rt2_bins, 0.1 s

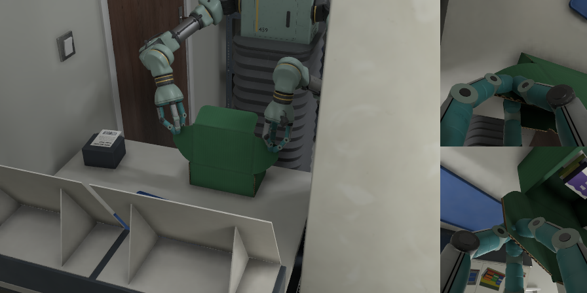R 629 -179 197, 30 35 -89, -22 93 29, 0, tips 0 -6 147, 10 5 147, -5 4 146. L 623 145 197, 23 -9 -97, 76 -61 23, 0, tips 0 5 147, 7 -4 146, -9 -7 146. Base. Camera 1935 469 1051, -79 -30 -54, -35 94 -1

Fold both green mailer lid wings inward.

0 125 129 128 132 131 116 241 128 128 128 128 128 128 128 128 128 125 127 128 124 130 141 255 128 127 128 127 129 127 128 128 128 128 128 128
